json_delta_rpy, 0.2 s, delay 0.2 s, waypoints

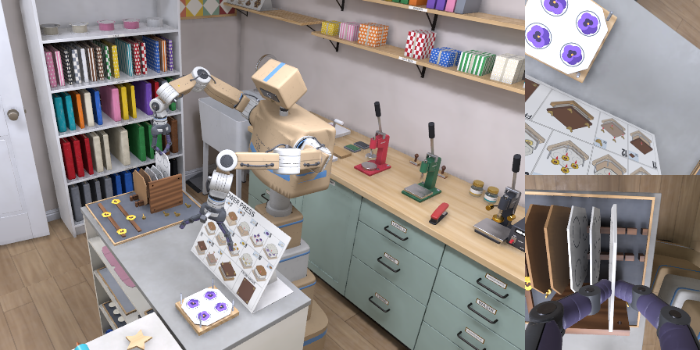R 471 -316 1096, 0 0 -100, -99 -15 0, 0, tips 0 -7 145, 0 7 146. L 527 368 1076, 21 -6 -98, 65 -73 19, 126, tips 0 96 131, 0 -95 133. Base. Camera 997 1561 2031, -44 -76 -48, -88 47 5

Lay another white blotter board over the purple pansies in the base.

{"right": {"position": {"x": -4.1, "y": 13.5, "z": 90.0}, "rotation": {"roll": 4.1, "pitch": -0.6, "yaw": 6.3}, "thumb": {"thumb_x": 0.0, "thumb_y": 13.9, "thumb_z": -7.1}, "index": {"index_x": 0.0, "index_y": -21.3, "index_z": -11.4}}, "left": {"position": {"x": -42.9, "y": -101.8, "z": 50.0}, "rotation": {"roll": -8.0, "pitch": 13.4, "yaw": 27.0}, "thumb": {"thumb_x": 0.0, "thumb_y": -1.0, "thumb_z": 0.2}, "index": {"index_x": 0.0, "index_y": -1.1, "index_z": -0.1}}}
